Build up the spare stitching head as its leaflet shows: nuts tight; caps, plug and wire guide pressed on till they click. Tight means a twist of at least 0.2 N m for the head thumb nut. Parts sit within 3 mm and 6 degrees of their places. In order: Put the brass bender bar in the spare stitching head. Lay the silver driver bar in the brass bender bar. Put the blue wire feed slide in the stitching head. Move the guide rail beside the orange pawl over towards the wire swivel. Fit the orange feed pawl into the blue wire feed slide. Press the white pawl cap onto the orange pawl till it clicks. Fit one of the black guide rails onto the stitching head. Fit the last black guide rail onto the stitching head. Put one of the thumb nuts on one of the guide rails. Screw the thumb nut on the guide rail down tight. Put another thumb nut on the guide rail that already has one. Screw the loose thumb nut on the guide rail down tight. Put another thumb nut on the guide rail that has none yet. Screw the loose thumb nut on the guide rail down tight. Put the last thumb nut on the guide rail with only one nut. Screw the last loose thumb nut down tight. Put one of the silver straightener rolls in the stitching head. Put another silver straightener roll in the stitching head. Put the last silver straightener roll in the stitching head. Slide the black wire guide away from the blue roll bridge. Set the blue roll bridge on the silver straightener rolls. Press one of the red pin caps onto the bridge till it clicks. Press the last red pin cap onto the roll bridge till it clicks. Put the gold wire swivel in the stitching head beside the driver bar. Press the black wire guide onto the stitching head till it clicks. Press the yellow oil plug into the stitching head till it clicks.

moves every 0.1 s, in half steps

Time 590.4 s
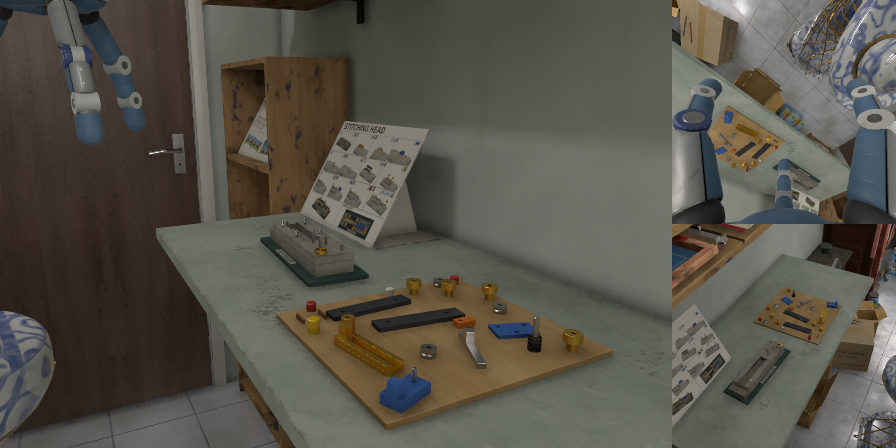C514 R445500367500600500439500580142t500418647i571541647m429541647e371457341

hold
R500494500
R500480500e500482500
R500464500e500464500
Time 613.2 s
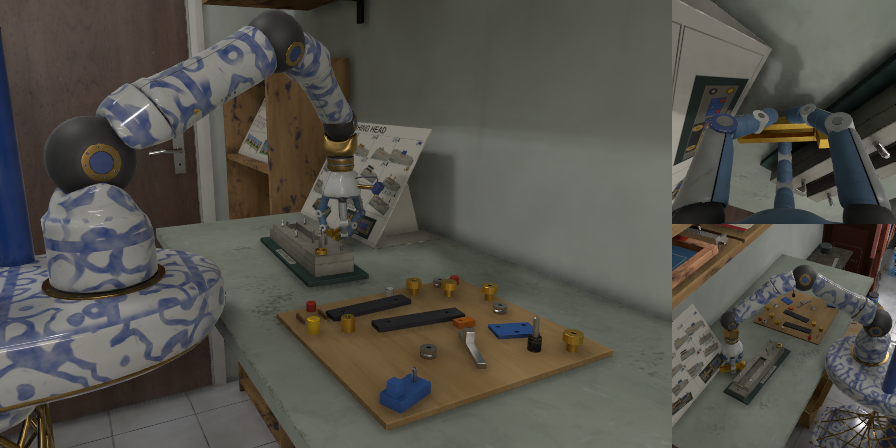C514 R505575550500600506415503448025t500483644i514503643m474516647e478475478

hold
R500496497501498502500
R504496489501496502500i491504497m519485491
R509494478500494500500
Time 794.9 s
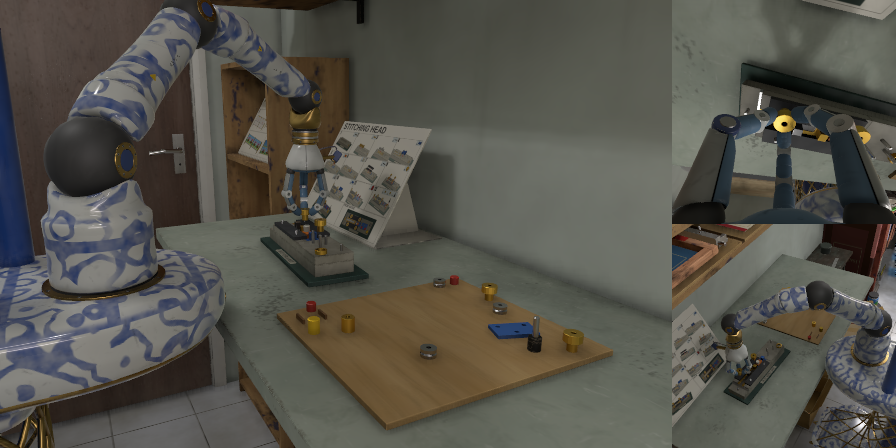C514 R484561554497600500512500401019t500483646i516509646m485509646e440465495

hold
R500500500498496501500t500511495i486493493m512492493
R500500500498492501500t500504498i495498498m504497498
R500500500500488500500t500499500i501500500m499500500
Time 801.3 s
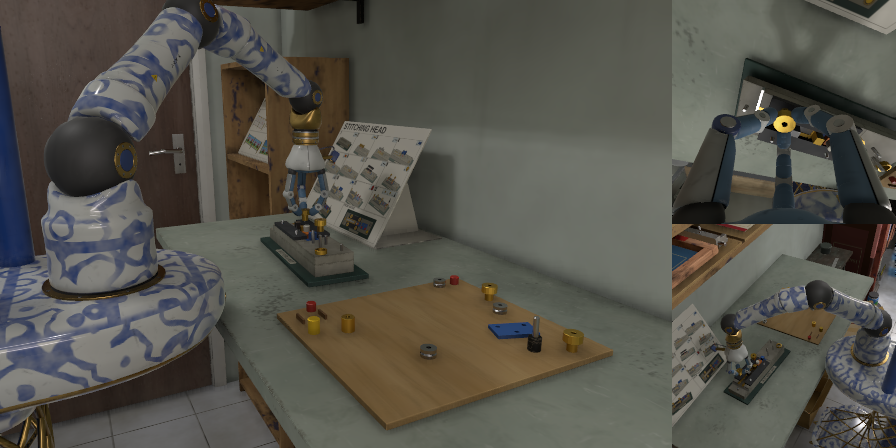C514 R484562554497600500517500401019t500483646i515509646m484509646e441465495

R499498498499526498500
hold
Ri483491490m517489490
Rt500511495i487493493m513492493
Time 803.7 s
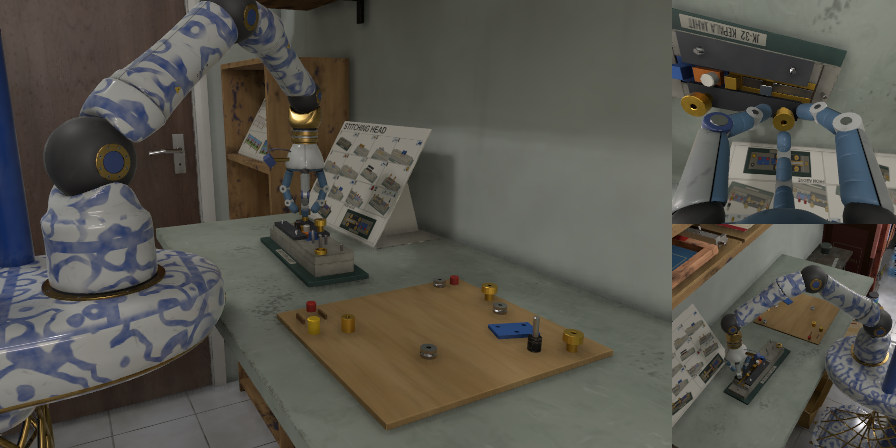C514 R484561554497600499484500599034t500475647i522512647m479512646e459464485

R500500500503390500500
R502500499503388500500
R500500500503388500500
R500500500503390500500
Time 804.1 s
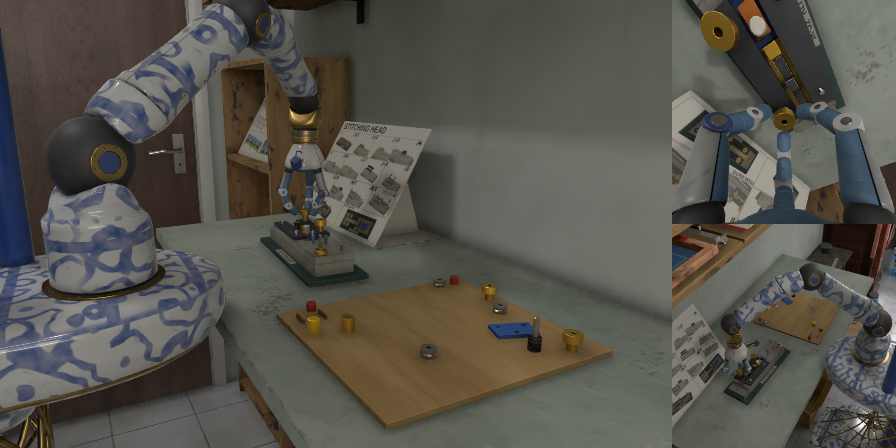C514 R484561554497600500417497555034t500475647i522512647m479512646e464465483

R499500498502390499500
R500500500502388499500
R500498500501388502500
R500498500501390502500
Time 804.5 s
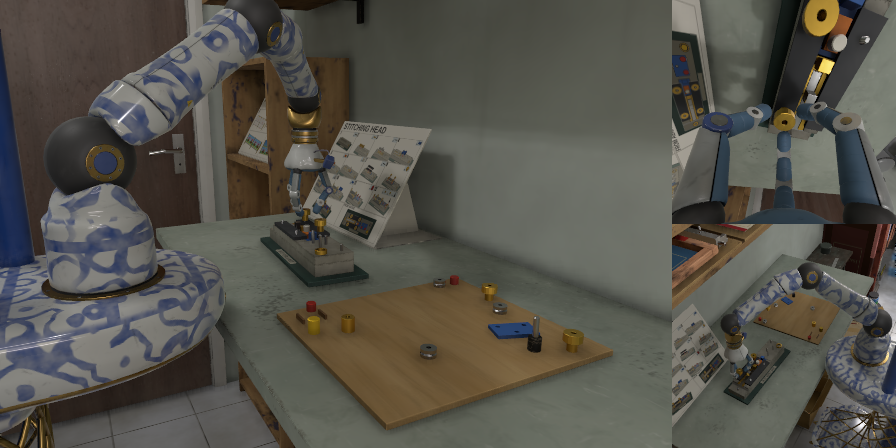C514 R484561554497600499403496477034t500475647i522512647m479512646e469468481

R500500500503390500500
R499500498503390500500t500503500i498499500m502499500
R500500500503390500500t500505500i496498500m503498500
R500500500503396500500t500505500i496498500m503498500
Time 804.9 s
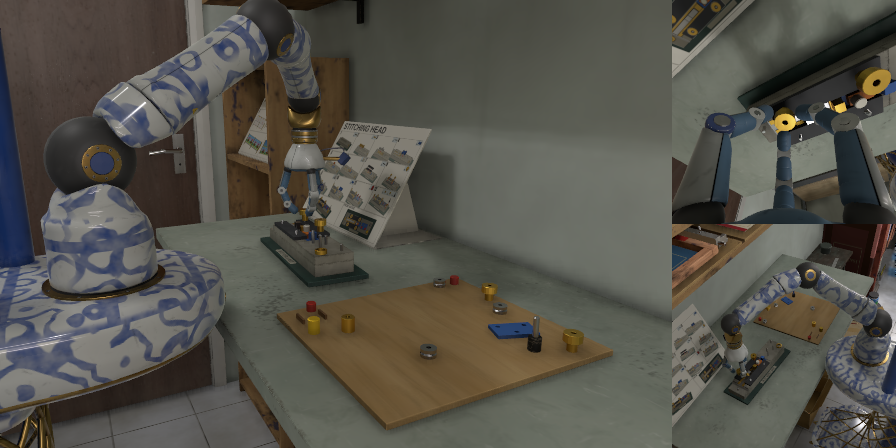C514 R484561554497600499450498414029t500478647i520511647m480511646e474470478

R502500499500434500500t500505500i496498500m504498500
R500500500500484500500t500505500i496498500m504498500
R500500500500544500500t500505500i496498500
R500500500500588500500t500501499i498499499m501499499
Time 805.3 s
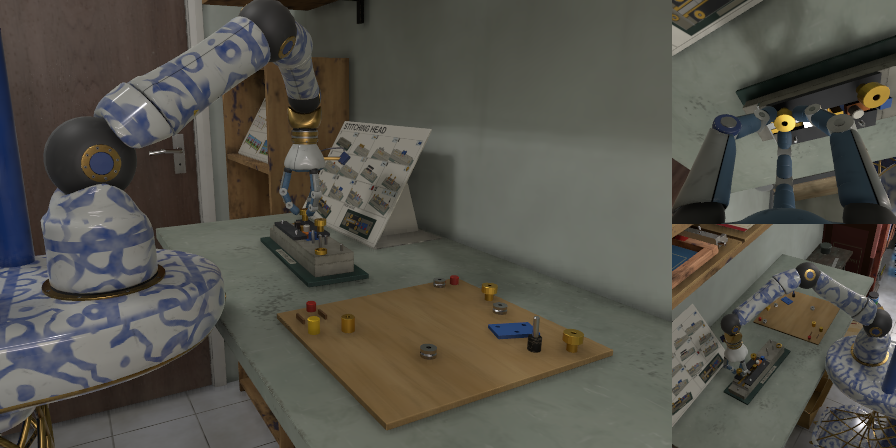C514 R484561554497600499447498415022t500482647i517510647m483511647e475471478

R500498500497608500500t500506497i492496496m507495496
R499500498497612500500t500512494i485492491m514490492
R500498500499614498500t500516492i480490489m518489490
R500498500497614500500m517489490
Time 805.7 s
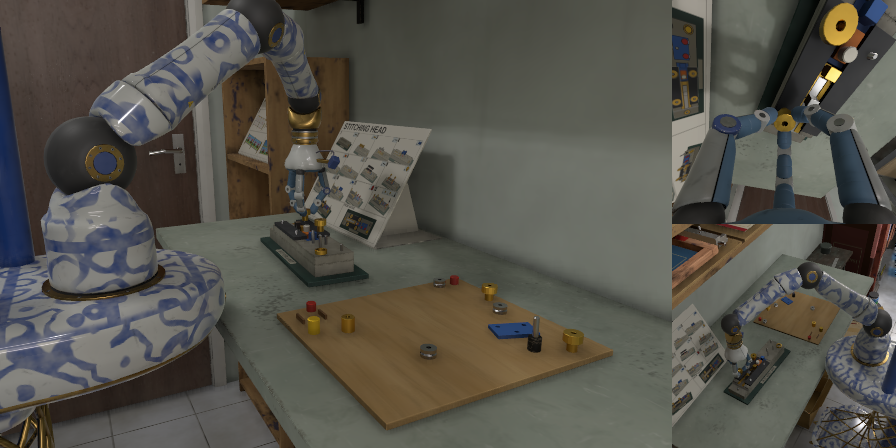C514 R484561554497600499402497482019t500483646i516509646m485510646e470468480

R498498501497614500500t500514493
R498498501497612500500m516489491
R497498500497612500500
R498498501497612500500i481491490
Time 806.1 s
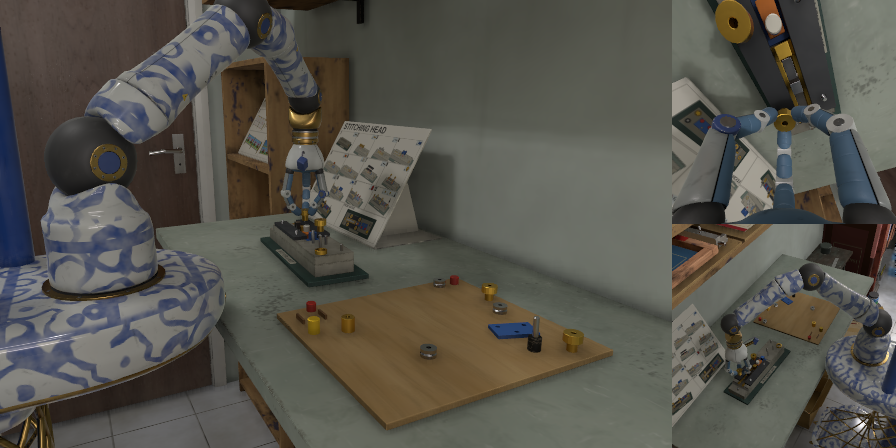C514 R484562554497600499420498560019t500483646i516508646m485509645e465465483

R498498501499614498500
R498498501499614498500
R498498501497612500500
R500498500497612500500
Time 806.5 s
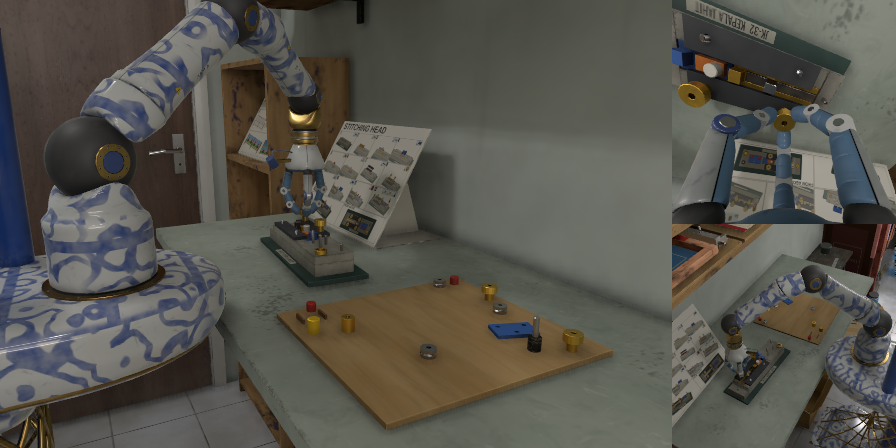C514 R484562554497600499491501600019t500483646i516508646m485509646e459464485

R500498500497612500500
R500498500497612500500
R500498500497612500500
R500498500499614498500
